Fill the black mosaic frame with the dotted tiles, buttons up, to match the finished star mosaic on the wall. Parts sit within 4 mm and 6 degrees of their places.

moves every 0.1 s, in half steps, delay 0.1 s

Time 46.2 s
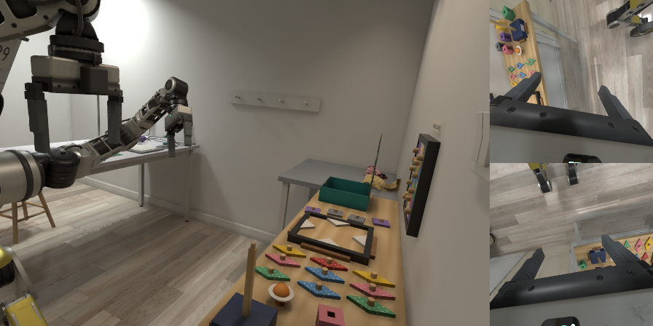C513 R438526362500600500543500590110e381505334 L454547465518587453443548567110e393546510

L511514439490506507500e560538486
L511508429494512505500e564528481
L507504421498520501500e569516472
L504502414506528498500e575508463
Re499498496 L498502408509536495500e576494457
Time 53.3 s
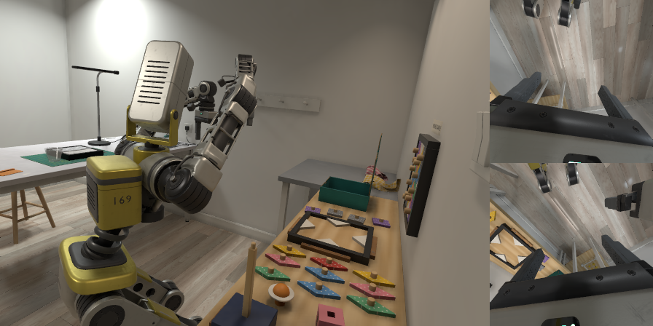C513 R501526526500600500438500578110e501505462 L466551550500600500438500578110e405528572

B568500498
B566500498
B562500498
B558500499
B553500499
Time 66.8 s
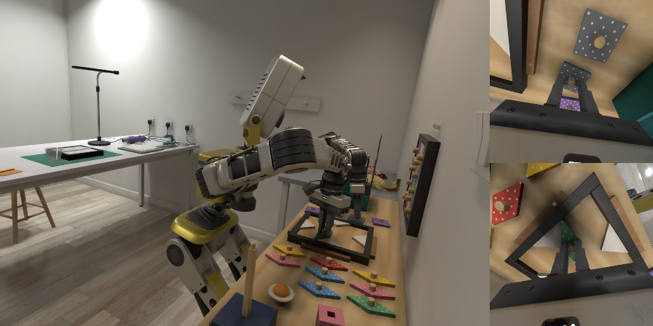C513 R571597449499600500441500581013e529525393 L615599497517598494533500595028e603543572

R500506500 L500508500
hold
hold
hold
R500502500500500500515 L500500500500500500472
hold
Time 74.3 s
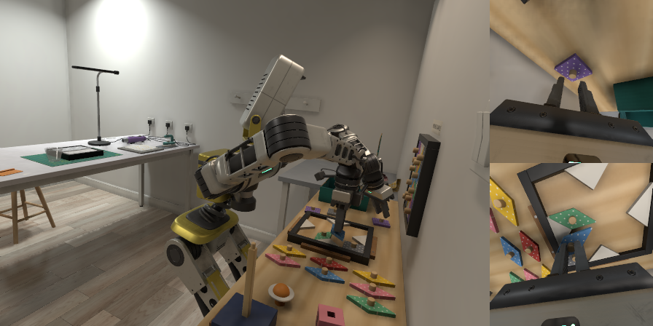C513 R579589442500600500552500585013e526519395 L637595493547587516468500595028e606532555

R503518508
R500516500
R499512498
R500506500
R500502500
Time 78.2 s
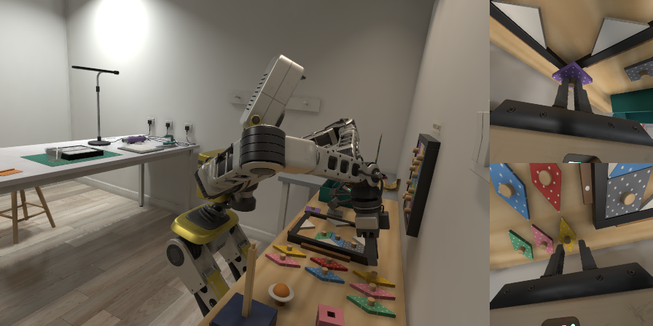C513 R590593406525596488545500589028e513525382 L609588470549586510480500598012e603524532

R499514498 L479518483500502500500
L491520492500502500500
L499516498
R501500502 L501510502
L501506502
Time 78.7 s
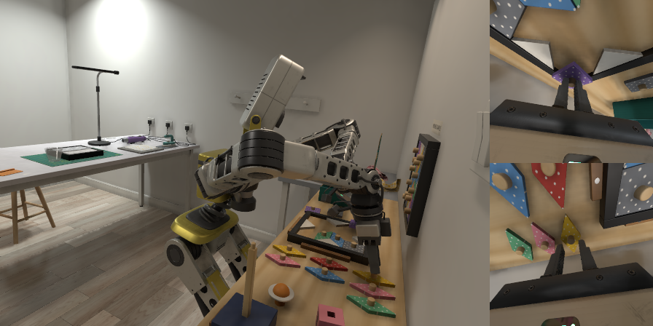C513 R590595404526596487545500589028e512526382 L604592466549587508483500599012e602525526

hold
hold
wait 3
R500502500 L500502500
R500504500 L499504498
R498508501 L499506498
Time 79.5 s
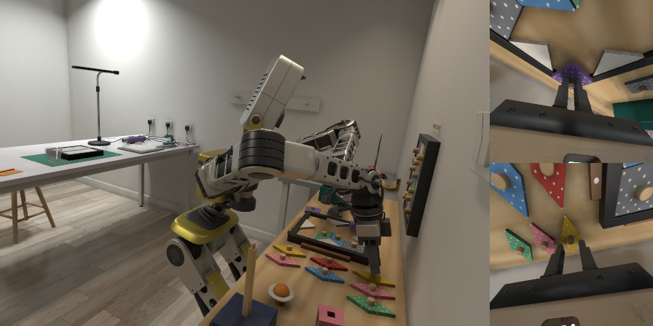C513 R591596404526596487545500589028e513526382 L604593466549587509483500598012e603525526

R498510501 L500508500
R500512500 L500510500
R500512500 L501512502
R500510500 L501510502
R500510500 L500508500
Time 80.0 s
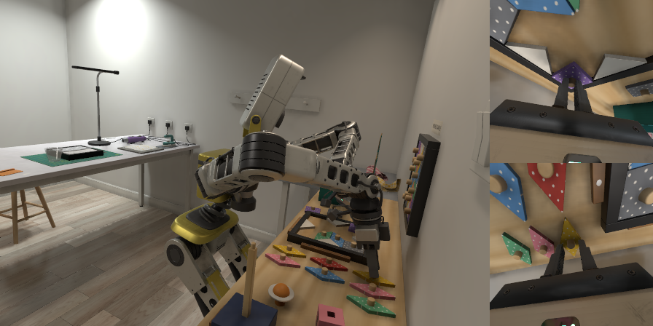C513 R590599404526596487545500589028e513527381 L604595466549587509483500598012e603526525

R500508500 L500506500
hold
hold
hold
R500500500500500500472 L500502500500498500516
hold
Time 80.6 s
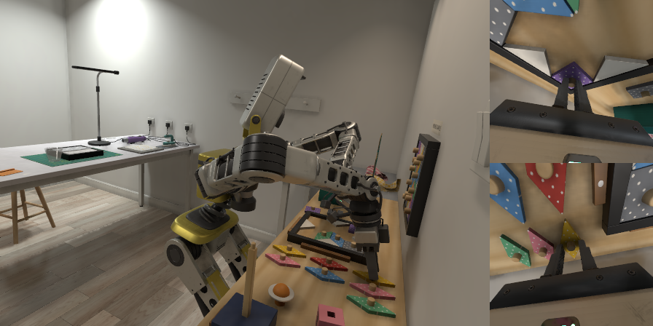C513 R590600404526596487545500589028e513528381 L604596466549587509483500598018e603527525

L500500500500500500500
hold
R500492500 L500494500
R500480500 L500484500
R500464507 L499476506500500503500
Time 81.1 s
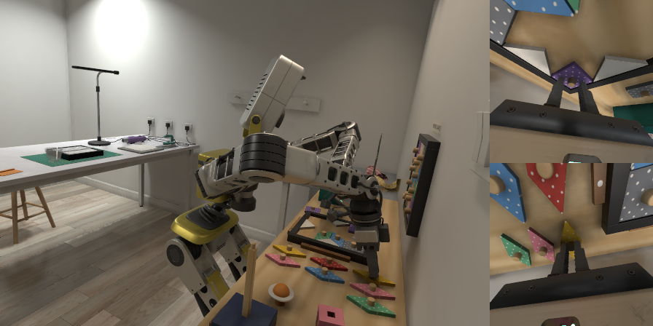C513 R590599404526596487545500589012e513528381 L604596466549587509482500598028e603527525

R500452520500504500500e499472516 L498474517499502506500
R499454538498508501500 L495482536498504514500
R499468558500514500500 L492494559499504521500
R499484577500518500500 L492500575497506525500
R498494590500520500500 L489502584498506530500e505520615
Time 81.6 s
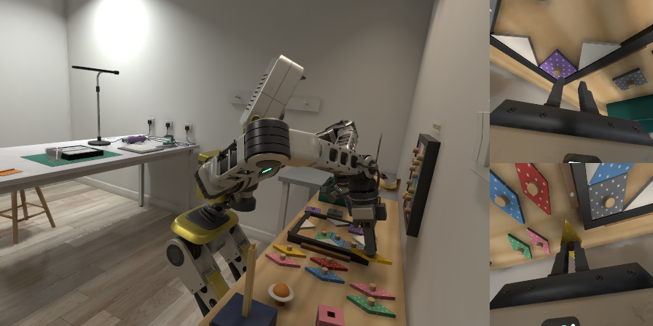C513 R590589414525596485552500586012e515521386 L603591475539592507485499599028e605526536

R499498594500520500500 L485502589497506532500e496526619
R499500594500520500500 L487504591497508532500e487536621
R498500590502520499500 L487502588497508532500
R498500582502518499500e538478559 L488502580498506530500
R498504567503516500500e531484554 L489506564498504524500
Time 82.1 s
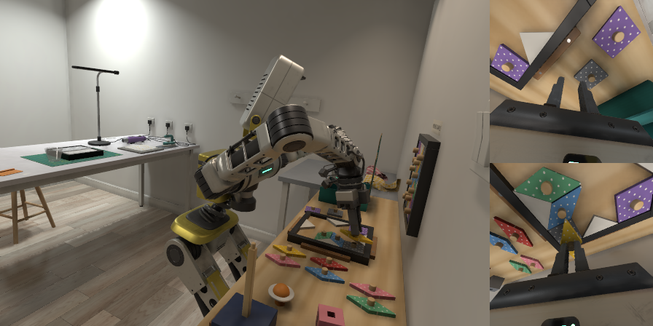C513 R590588439522595480567500574012e527515400 L599592499511599501492500600028e603535568

R499512548500510500500e525494539 L493514546499502516500
R501518527500506500500 L498518527500502510500
R500520510 L499518511
R500516500 L500514503
R499510498
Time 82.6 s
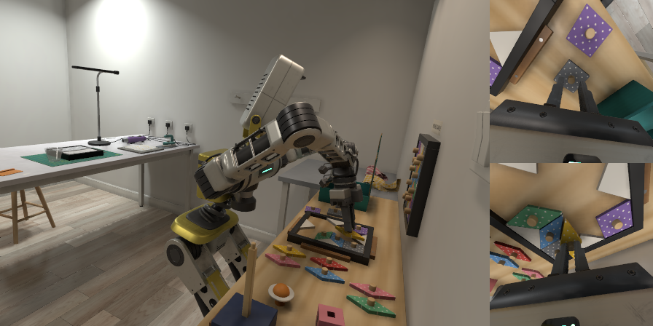C513 R590592448521596479572500569012e533513409 L598596508500600500494500600028e598542580

R500506500
hold
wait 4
R499502498 L499502498
R499504498 L499506498
R500506500 L500510500
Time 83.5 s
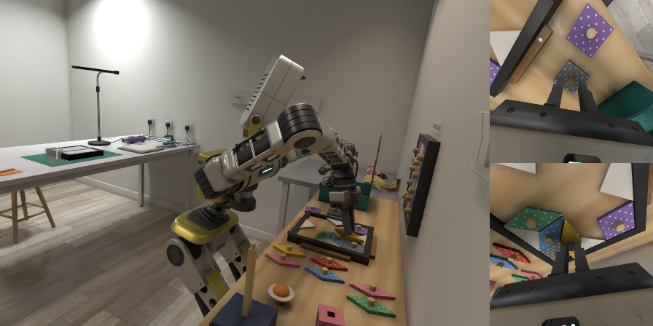C513 R589593448521596479572500570012e534514409 L598596508500600500494500600028e598542580

R500508500 L500512500
R500510500 L500512500
R500510500 L500512500
R502510499 L500510500
R502510499 L500510500
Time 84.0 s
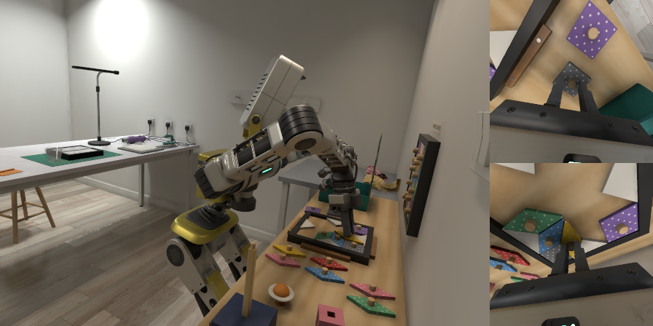C513 R589595448521596479572500570012e534515409 L598599508500600500494500600028e599543580

L500508500
hold
hold
hold
R500500500500500500516 L500500500500500500472
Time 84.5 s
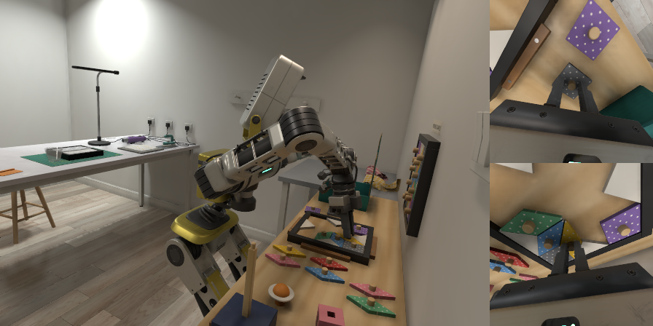C513 R590597448521596479572500570012e535515409 L598601508500600500494500600028e599544580

hold
hold
hold
R500496500 L500492500
R500486500 L500480500
R500476493 L495464494
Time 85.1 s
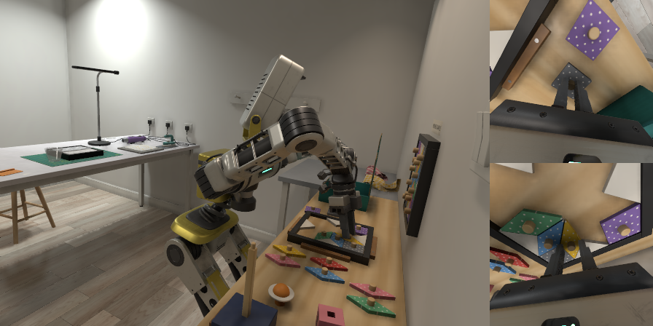C513 R590596448521596479572500570028e535515409 L598600508500600500494500600013e599544580

R498474481 L485452484
R497482460501498502500 L471454469500502500500
R492492438502498503500e466502456 L455468451500504500500e517458447
R491500419504498505500e459508446 L442484438500506500500e520454427
R491500409505496504500e454516440 L434494430500506500500e520458411
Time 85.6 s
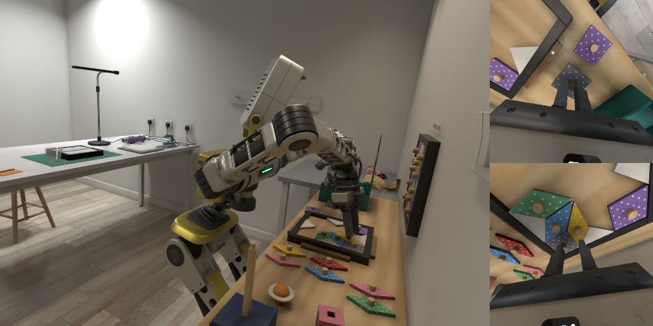C513 R589592439520596480571500570028e529515403 L592590501500600500496500600013e601537573

R491500403504496505500e451522439 L432498428498506501500e517464407
R490500402504496505500e453524445 L438500432500506503500e511468409
R490500402504496505500e452524451 L450504448500506503500
R490500402504496505500e454524457 L464512462
R491502406504496505500e460524465 L480518477
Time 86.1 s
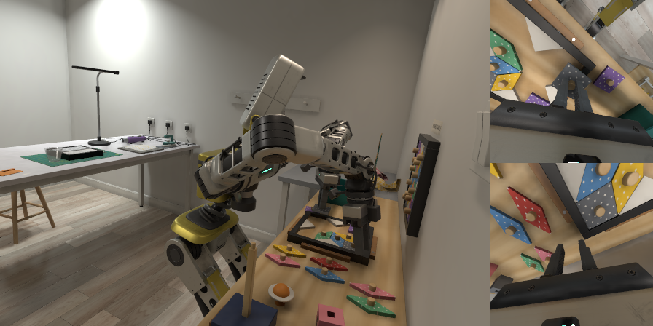C513 R586591414516597485569500573028e516520387 L575589484500600501501499600013e604527549

R493502415504496505500 L493520490
R493504432 L499516498
R495510451501498502500 L501510502499502498500
R497516470 L501506502
R499518488 L500504500500500500500
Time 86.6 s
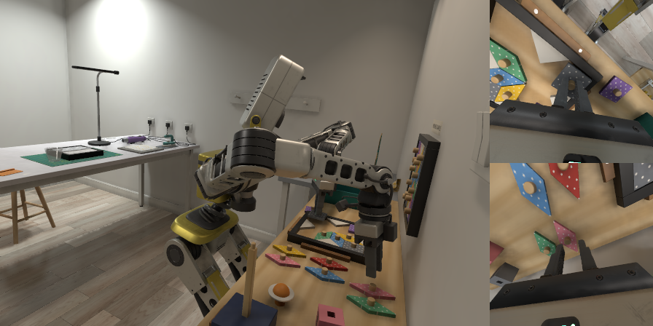C513 R584593393514598489566500575028e508526380 L573594481500600500502500600013e605528545

R500514500
hold
R500502500
hold
hold
hold
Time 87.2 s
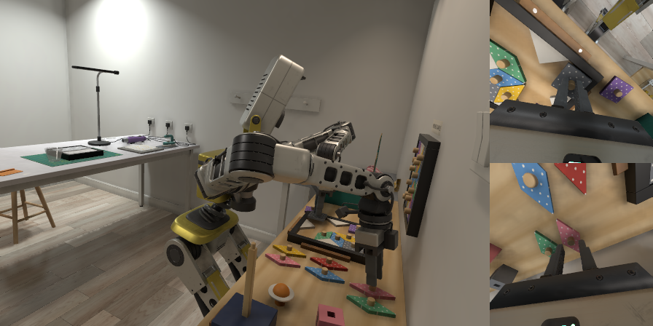C513 R584596392513598489566500575028e508528379 L573594481500600500502500600013e605528544

R501502502
R501506502 L498502501
R501508502 L500506503
R500510500500500503500 L501510502
R500512500 L500512500
R500512500 L498510501
